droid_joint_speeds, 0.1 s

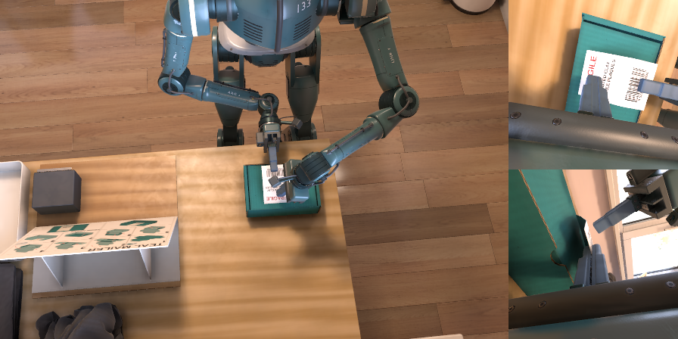R joints 8 17 -72 101 -78 -72 3, 406 -20 858, 100 -1 0, 0 -2 100, 0. L joints 64 19 -74 83 76 -76 -32, 488 -8 876, -1 -35 -94, -100 1 1, 0. Torso joints 412. Base. Camera 965 -155 2323, -36 5 -93, 8 100 2

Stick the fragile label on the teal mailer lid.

[0.02, 0.01, 0.02, -0.05, 0.01, 0.03, 0.06, 1.00, -0.15, -0.11, -0.07, -0.27, -0.10, 0.17, -0.12, 1.00, 0.001, 0.000, 0.000, 0.00]
